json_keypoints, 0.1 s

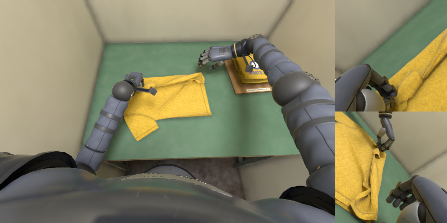R 664 -111 851, 16 34 -93, -16 94 31, 36, tips 15 21 124, 21 72 125, 4 72 125, -13 73 122, -27 74 110. L 530 197 809, 20 1 -98, -98 -7 -20, 0, tips 11 -51 120, 21 -55 126, 4 -58 126, -12 -50 122, -28 -52 109. Base. Head 8 63. Camera 112 8 1415, 45 6 -89, 13 -99 0
{"right": {"points": [645.7, -151.3, 962.0, 669.0, -136.8, 841.9, 659.8, -84.8, 859.3], "thumb": [15.2, 21.3, 124.1], "index": [21.2, 71.8, 125.0], "middle": [3.9, 72.1, 125.0], "ring": [-12.6, 72.5, 122.1], "little": [-27.5, 74.4, 109.6]}, "left": {"points": [505.7, 195.4, 926.9, 520.3, 196.4, 807.4, 539.9, 197.7, 811.5], "thumb": [11.0, -50.6, 119.8], "index": [20.9, -55.2, 125.8], "middle": [3.8, -58.3, 126.0], "ring": [-12.4, -49.6, 121.8], "little": [-28.0, -51.9, 109.2]}, "base": [0.0, 0.0, 0.000], "head": [0.133, 1.103]}

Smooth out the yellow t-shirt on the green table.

{"right": {"points": [643.4, -147.7, 958.0, 669.0, -134.3, 838.5, 660.3, -83.8, 854.4], "thumb": [15.2, 23.3, 124.1], "index": [21.2, 70.8, 125.0], "middle": [3.9, 70.1, 125.0], "ring": [-12.6, 70.5, 122.1], "little": [-27.5, 72.4, 109.6]}, "left": {"points": [505.8, 195.9, 926.6, 520.5, 196.9, 807.1, 540.0, 198.2, 811.2], "thumb": [19.0, -72.7, 106.7], "index": [19.4, -35.3, 116.4], "middle": [4.8, -46.6, 120.6], "ring": [-12.4, -50.0, 121.8], "little": [-28.0, -51.8, 109.2]}}
